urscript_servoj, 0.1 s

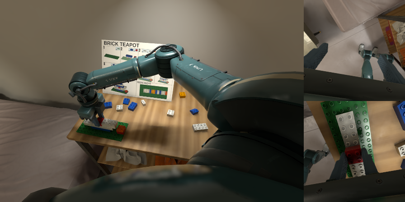R joints 80 22 -98 80 -97 77 21, 506 -83 65, 0 0 -100, 63 -78 0, 31. L joints 119 64 -107 96 103 -98 31, 451 363 298, 0 0 -100, 0 -100 0, 110. Torso joints 397. Base. Head -39 46. Camera 90 -50 546, 54 -44 -72, -63 -78 0
servoj([1.4014, 0.3778, -1.7048, 1.3887, -1.6912, 1.3494, 0.3595]) # right
rq_move(184) # right
servoj([2.0735, 1.1138, -1.8709, 1.6724, 1.8021, -1.7029, 0.5413]) # left
rq_move(0) # left
set_torso([0.397])
set_base([0.000, 0.000, 0.0000])
set_head([-0.6803, 0.8051])

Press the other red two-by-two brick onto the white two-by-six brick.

servoj([1.3885, 0.3760, -1.7129, 1.3798, -1.6965, 1.3407, 0.3548]) # right
rq_move(254) # right
servoj([2.0721, 1.1084, -1.8709, 1.6651, 1.8034, -1.7037, 0.5392]) # left
set_torso([0.396])
set_head([-0.6778, 0.8049])
